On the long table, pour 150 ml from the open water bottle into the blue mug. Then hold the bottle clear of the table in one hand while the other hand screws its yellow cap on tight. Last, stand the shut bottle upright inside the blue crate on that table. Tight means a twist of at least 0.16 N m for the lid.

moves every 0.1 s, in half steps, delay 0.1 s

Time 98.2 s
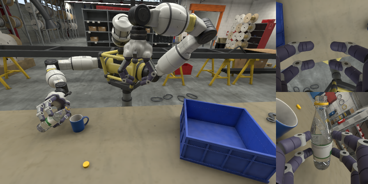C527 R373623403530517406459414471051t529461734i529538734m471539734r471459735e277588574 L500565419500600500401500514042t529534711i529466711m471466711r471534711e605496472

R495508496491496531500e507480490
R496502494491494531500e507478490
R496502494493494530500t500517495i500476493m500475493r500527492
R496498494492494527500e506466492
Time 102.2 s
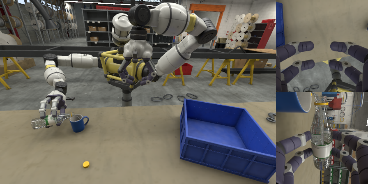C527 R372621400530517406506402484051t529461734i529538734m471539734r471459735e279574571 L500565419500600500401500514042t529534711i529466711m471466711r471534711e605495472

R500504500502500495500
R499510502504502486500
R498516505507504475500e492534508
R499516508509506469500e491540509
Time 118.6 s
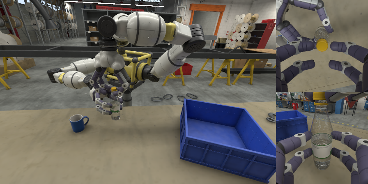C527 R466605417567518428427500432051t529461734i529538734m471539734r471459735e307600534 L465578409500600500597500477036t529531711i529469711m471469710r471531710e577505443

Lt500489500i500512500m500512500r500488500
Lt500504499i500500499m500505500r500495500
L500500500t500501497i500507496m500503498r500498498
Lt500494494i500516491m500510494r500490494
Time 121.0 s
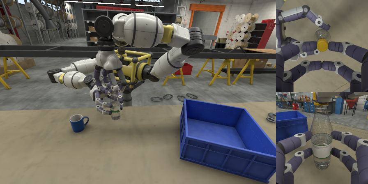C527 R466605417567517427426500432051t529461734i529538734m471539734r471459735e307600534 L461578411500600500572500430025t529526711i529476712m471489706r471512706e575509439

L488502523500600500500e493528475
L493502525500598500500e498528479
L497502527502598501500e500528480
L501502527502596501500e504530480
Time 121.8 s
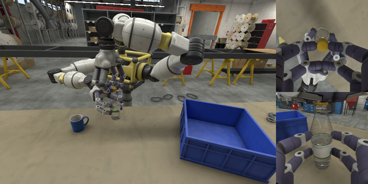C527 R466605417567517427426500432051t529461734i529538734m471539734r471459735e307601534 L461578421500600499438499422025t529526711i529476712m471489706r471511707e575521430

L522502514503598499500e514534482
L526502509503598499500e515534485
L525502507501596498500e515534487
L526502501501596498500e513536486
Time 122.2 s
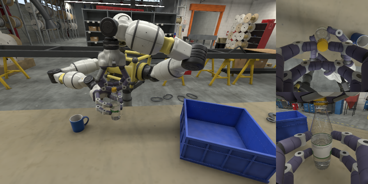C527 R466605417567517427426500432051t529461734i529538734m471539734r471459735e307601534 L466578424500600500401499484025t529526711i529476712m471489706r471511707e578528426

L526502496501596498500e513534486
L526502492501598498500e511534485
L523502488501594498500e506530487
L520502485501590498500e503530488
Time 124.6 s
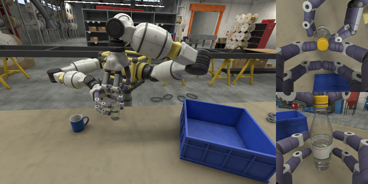C527 R466605417567518428427500432085t529444735i529555734m471555735r471444735e307600534 L474579413500600500536500593025t530527711i529476711m471489707r471512707e585534425

Rt500488500i500513500r500488500
Rt500498500 Li500508496
hold
hold
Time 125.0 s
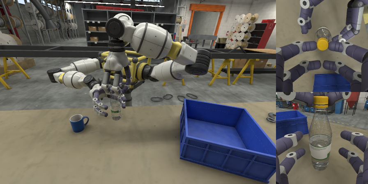C527 R466605417567518428427500432110t529432735i529568734m471568734r471432734e306599534 L474579413500600500536500593026t530527712i529476712m471486708r471515708e585534425

R499500502 Lt500494497i500509496
Lm500501500r500499500
R498500504 L500496500
R486496516 L502490501m500501499r500499499
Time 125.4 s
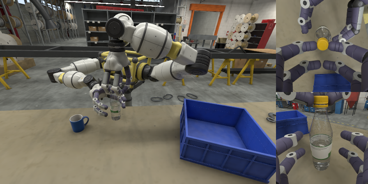C527 R466605417567518428427500432110t529432735i529568734m471568734r471432735e306600534 L474579413500600500536500593025t530527712i529476712m471486708r471514708e585534425

R470492533e467494529 L506482501e508482512
R451488552e450490548 L520476500500496500500e520472524
R439486563e439484563 L533470499500492500500i500510496r500499500e532468532
R438488567e436480570 L550468496500490500500e546468540
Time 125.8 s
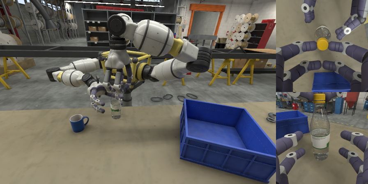C527 R458603425566517427426500432110t529432735i529568734m471568734r471432735e300599540 L477576413500600500534500594025t530527712i529476712m471487707r471514707e586531427

R438486567e440476572 L563464495500488500500t500493496i500511494m500501499r500499499e556466547
R445488561e446476568 L581460494500484500500t500492496i500512494m500503499r500498499e564484544
R457490547e461476555 L593458493500480500500t500491495i500513493m500504498r500497498
R475498526e477482533 L610464488500478500500t500490495i500514493m500504498r500496498
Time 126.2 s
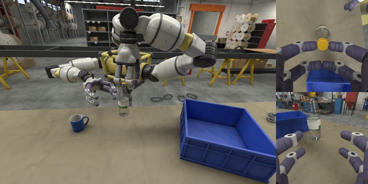C527 R446600439566517427426500433110t529432735i529568734m471568734r471432735e288597555 L491568412499600500525500597025t530527712i529476712m471488707r471513707e597526436

Re490488513 L618468491501478498500i500515492m500504498r500496498
L608474493501478498500t500490495i500516492r500496498
R501500498500500500500 L588480493500482496500t500491495i500514493m500502499r500498499e550512531
L575484494500484496500e542492543
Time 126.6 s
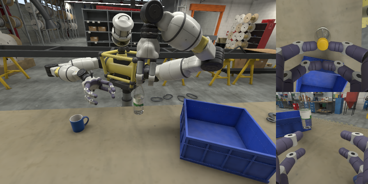C527 R444600441567517428427500432110t529432735i529568734m471568734r471432735e285595559 L514562410497600500509500600024t530526711i529476712m471489706r471511706e613533442

L572480495500486496500e543480552
L577480495500486496500t500492496e541476555
L575482494500484496500e540476557
L575482494499484497500e540478559
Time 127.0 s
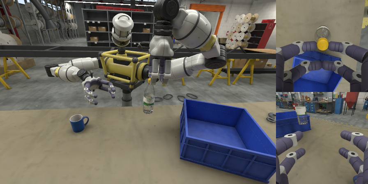C527 R444600441567517428426500432110t529432735i529568734m471568734r471432735e285595559 L531559409499600501497499600025t530526711i529476712m471489706r471511706e625530455

L577482495499484497500e537480560
L577484495499484497500i500513494m500501500r500499500e535482559
L579486494497484497500e534482561
L586486492497484497500e533482563
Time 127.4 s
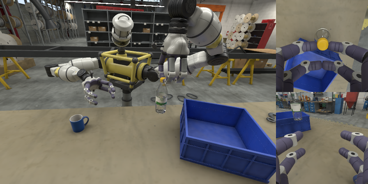C527 R444600441567517428426500432110t529432735i529568734m471568734r471432735e285595559 L548556407498600501485499599025t530526712i529476712m471489707r471512707e634528467

L590486494497482497500t500493496i500512495m500501500r500499500e530482566
L595488492499480497500m500500499e529482568
L607490490500478496500e529482572
L618490491498476495500m500500499r500500499e526476579
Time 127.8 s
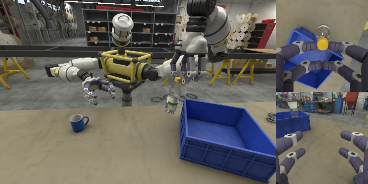C527 R444600441567517428426500432110t529432735i529568734m471568734r471432735e285595559 L565555406498600501474498596025t530526711i529476712m471489707r471512707e639526477

L625494490498474495500i500512494m500501500e516456597
L628494489498472495500e498432613
L628494489498472495500t500492495i500513493m500502499r500498499e479412617
L628496489496474494500e473422602
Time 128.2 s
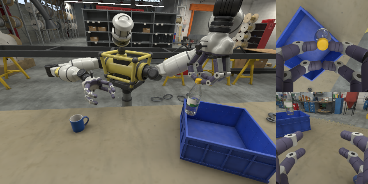C527 R444600441567517428426500432110t529432735i529568734m471568734r471432735e285595559 L594554403498600503454497589025t530526711i529476712m471489706r471512707e641515500

L622502491493474495500e491462566
L613514491495476496500t500491496i500514494m500502499r500497499e509500539
L601528490496480494500t500491495i500514493m500503499e518516523
L585542491497482492500e521522518
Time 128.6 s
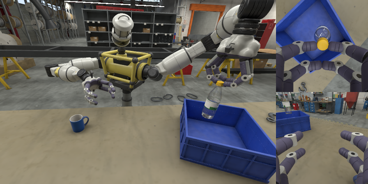C527 R444600441567517428427500432110t529432735i529568734m471568734r471432735e285595559 L616557401497600501441497581025t530526711i529476712m471489706r471511706e641512508

L566558494499486493500t500491496m500502499e521524516
L550574496498490495500i500513494r500498499e523528517
L535590496498492495500e525532518
L521598498e526534516
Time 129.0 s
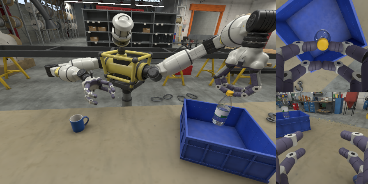C527 R444600441567517428426500432110t529432735i529568734m471568734r471432735e285595559 L630574400499600500433499574025t530526712i529476712m471489706r471511707e648520512

L508598497t500492496m500501500r500499500e523532512
L503592499i500512495e519530511
L499580502t500493496i500511495m500499500r500501500e516526509
L499566502e514522508
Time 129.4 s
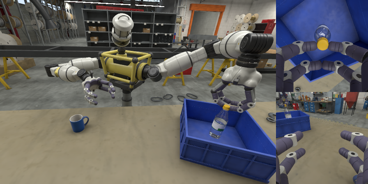C527 R444600441567517428426500432110t529432735i529568734m471568734r471432735e285595559 L631592400500600500433500574025t530526712i529476712m471489707r471512707e652525513

L500546500e510514507
L500534500499500502500i500512494m500501499r500499499e507510505
L500520500t500491495i500513494m500502499r500498499
L499512502m500503499r500497499
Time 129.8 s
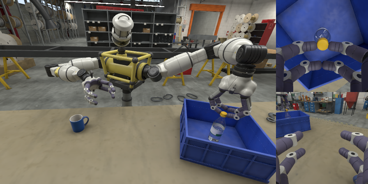C527 R444600441567517428426500432110t529432735i529568734m471568734r471432735e285595559 L631602400500600500433500574024t530526711i529476711m471488706r471512707e654529515

Lt500490495i500514493m500504498r500496498
L500504500i500516493m500504498r500496498
hold
Li500515493
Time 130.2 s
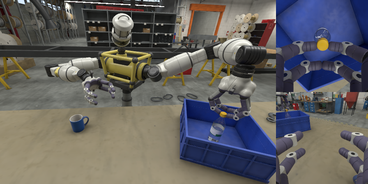C527 R444600441567517428426500432110t529432735i529568734m471568734r471432735e285595559 L631602400500600499433500574024t529526711i529477711m471489706r471511706e654529515

L500504500t500494497i500509496m500502499r500498499
Lt500499500i500502500m500501500r500499500
Lt500502500i500499500m500498500r500502500
Lt500504500i500497500m500496500r500504500
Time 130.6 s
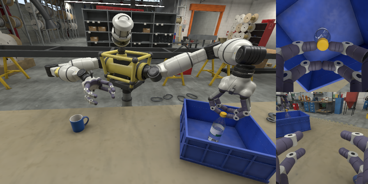C527 R444600441567517428426500432110t529432735i529568734m471568734r471432735e285595559 L631602400499600499433500574027t530527711i529475711m471489706r471512707e654530515

Lt500507500i500493500m500488501r500512501
Lt500514506i500479512m500474512r500525512
Lt500520519i500476521m500470525r500530525
Lt500525522i500479518m500472522r500528522
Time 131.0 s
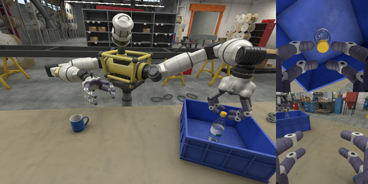C527 R444600441567517428426500432110t529432735i529568734m471568734r471432735e285595559 L631603400500600500433500574051t530538715i529462718m471471714r471529714e654530515

Lt500516515i500488510
Lt500508506i500493505m500487506r500513506
Lt500505503
Lt500499499
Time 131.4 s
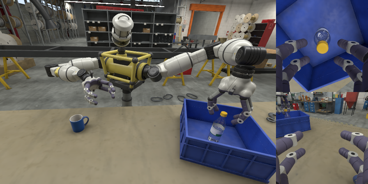C527 R444600441567517428426500432110t529432735i529568734m471568734r471432735e285595559 L631603400500600500433500574091t530559735i529443734m471444734r471556734e654529515

Lt500498499
hold
hold
hold
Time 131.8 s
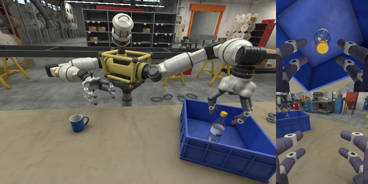C527 R444600441567517428426500432110t529432735i529568734m471568734r471432735e285595559 L631603400500600500433500574090t530558734i529442735m471443734r471557735e654529515

hold
hold
L500492500
L500474500
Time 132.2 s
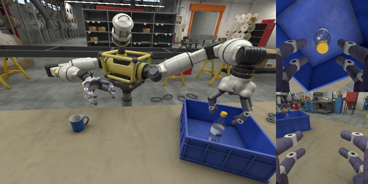C527 R444600441567517428426500432110t529432735i529568734m471568734r471432735e285595559 L631602400500600500433500574090t530558734i529442735m471443734r471557735e654529515

L497452503
L490434513
L482426525
L475428541
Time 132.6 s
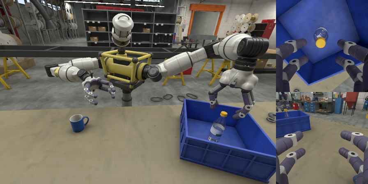C527 R444600441567517428426500432110t529432735i529568734m471568734r471432735e285595559 L629592401500600500433500574090t530558734i529442735m471443734r471557735e653527515

L469438550
L468448547
L475462537
L487480519
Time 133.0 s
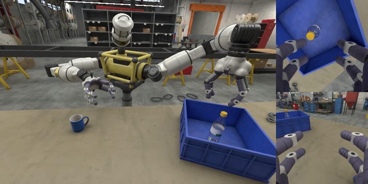C527 R444600441567517428426500432110t529432735i529568734m471568734r471432735e285595559 L623579411501600499433501574090t530558734i529442735m471443734r471557735e651522522

Le496492500
L501504498
hold
hold
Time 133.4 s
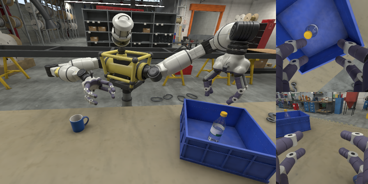C527 R444600441567517428426500432110t529432735i529568734m471568734r471432735e285595559 L622578412500600500433500574090t530558734i529442735m471443734r471557735e650520524

hold
hold
hold
hold
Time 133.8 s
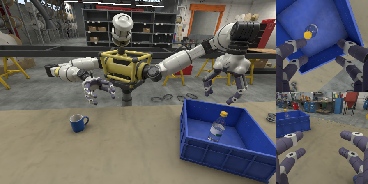C527 R444600441567517428426500432110t529432735i529568734m471568734r471432735e285595559 L622578412500600500433500574090t530558734i529442735m471443734r471557735e650520524

hold
hold
hold
hold
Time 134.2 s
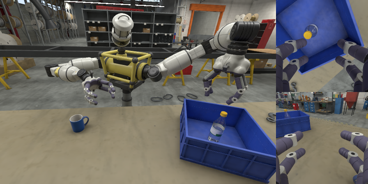C527 R444600441567517428426500432110t529432735i529568734m471568734r471432735e285595559 L622578412500600500433500574090t530558734i529442735m471443734r471557735e650521524

hold
hold
hold
hold
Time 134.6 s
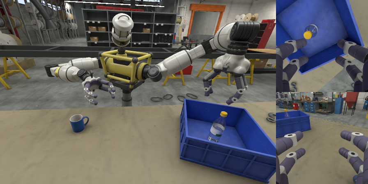C527 R444600441567517428426500432110t529432735i529568734m471568734r471432735e285595559 L622578412500600500433500574090t530558734i529442735m471443734r471557735e650521524

done
